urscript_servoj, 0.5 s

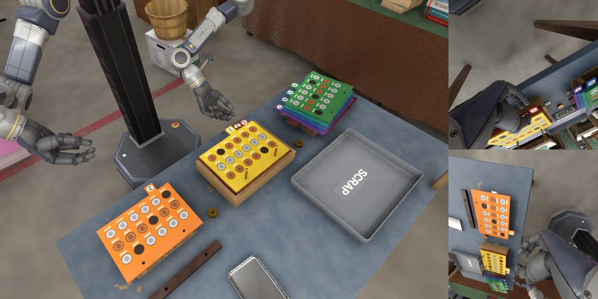R joints 61 59 -38 74 80 -105 119, 536 -353 213, 49 85 -20, -10 -18 -98, 19, tips 15 30 124, 24 64 125, 6 64 125, -10 40 66, -22 40 59. L joints 18 75 -116 95 20 -78 -69, 556 86 62, 98 17 -6, 6 1 100, 18, tips 15 -30 124, 24 -63 125, 7 -64 125, -10 -40 66, -21 -39 59. Torso joints 570. Base. Camera 1068 -374 727, -48 40 -79, 66 75 -2
servoj([1.0707, 1.0289, -0.6636, 1.2924, 1.3919, -1.8368, 2.0739]) # right
rq_move(204) # right
set_thumb([0.015, 0.030, 0.124]) # right
set_index([0.024, 0.064, 0.125]) # right
set_middle([0.006, 0.064, 0.125]) # right
set_ring([-0.010, 0.040, 0.066]) # right
set_little([-0.022, 0.040, 0.059]) # right
servoj([0.3142, 1.3089, -2.0203, 1.6623, 0.3530, -1.3670, -1.2064]) # left
rq_move(206) # left
set_thumb([0.015, -0.030, 0.124]) # left
set_index([0.024, -0.063, 0.125]) # left
set_middle([0.007, -0.064, 0.125]) # left
set_ring([-0.010, -0.040, 0.066]) # left
set_little([-0.021, -0.039, 0.059]) # left
set_torso([0.570])
set_base([0.000, 0.000, 0.0000])

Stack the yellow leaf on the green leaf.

servoj([1.0707, 1.0281, -0.6637, 1.2943, 1.3920, -1.8369, 2.0746]) # right
set_thumb([0.015, 0.029, 0.124]) # right
set_index([0.024, 0.065, 0.125]) # right
set_middle([0.007, 0.064, 0.125]) # right
servoj([0.1355, 1.3053, -1.9274, 1.4273, 0.4624, -1.2786, -1.3087]) # left
set_little([-0.021, -0.039, 0.058]) # left
set_base([0.000, 0.000, -0.0001])
